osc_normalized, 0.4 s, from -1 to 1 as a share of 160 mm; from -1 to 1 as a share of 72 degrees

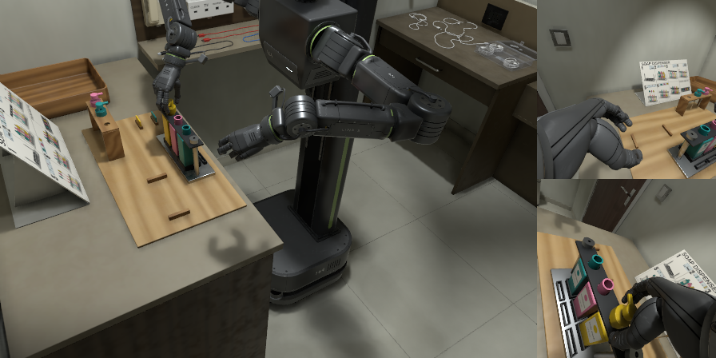R 459 -79 966, 0 -1 -100, 84 54 -1, 45, tips 12 10 105, 20 68 105, 6 68 105, -8 34 55, -18 33 50. L 440 296 1060, 0 -65 -76, -100 -1 0, 36, tips 12 -15 104, 20 -63 106, 5 -63 106, -9 -34 56, -18 -33 50. Base. Camera 818 1045 1698, -41 -63 -66, -86 51 4

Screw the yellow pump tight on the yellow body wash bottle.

[0.006, -0.003, 0.004, 0.003, -0.003, 0.258, -0.10, 0.000, 0.000, 0.000, 0.000, 0.000, 0.000, 0.000, 0.000, 0.000, 0.000, 0.000, 0.000, 0.000, 0.000, 0.000, 0.001, 0.002, -0.001, 0.000, 0.000, 0.000, 0.11, 0.000, 0.000, 0.000, 0.000, 0.000, 0.000, 0.000, 0.000, 0.000, 0.000, 0.000, 0.000, 0.000, 0.000, 0.000, 0.000, 0.000, 0.000]
